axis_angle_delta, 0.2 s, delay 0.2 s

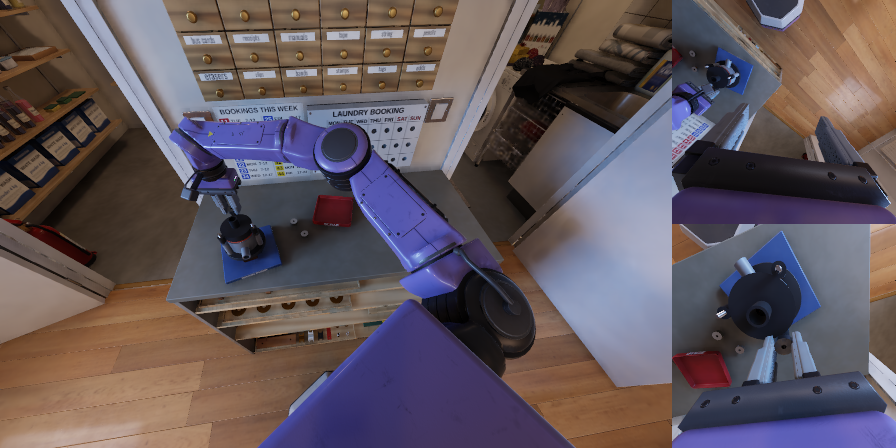R 640 -104 167, 0 0 -100, 65 76 0, 24. L 540 171 484, 0 0 -100, 0 100 0, 94. Base. Head -40 50. Camera 109 -49 630, 49 -41 -77, -64 -77 0

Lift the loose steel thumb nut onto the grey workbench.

right position: -0.1 0.0 0.2; rotation: 0.00 0.00 1.00 31.7; gripper: 0.0
base: 0.0 0.0 0.0
head: 0.1 0.0
